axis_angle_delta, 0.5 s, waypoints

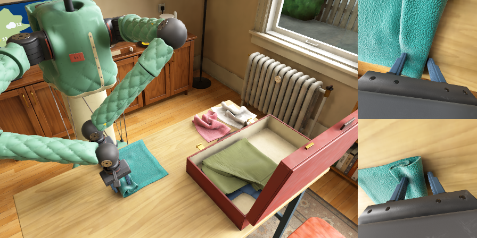R 719 -115 22, 0 14 -99, 0 -99 -14, 51. L 554 -110 21, 0 15 -99, 0 -99 -15, 54. Base. Camera 1415 -301 939, -64 44 -63, 56 83 1

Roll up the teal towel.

right position: 0.0 0.8 -0.2; rotation: -0.29 0.71 -0.64 0.5; gripper: 2.8
left position: 0.0 0.8 -0.1; rotation: -0.80 -0.45 0.40 0.7; gripper: 2.8
base: 0.0 0.0 0.0
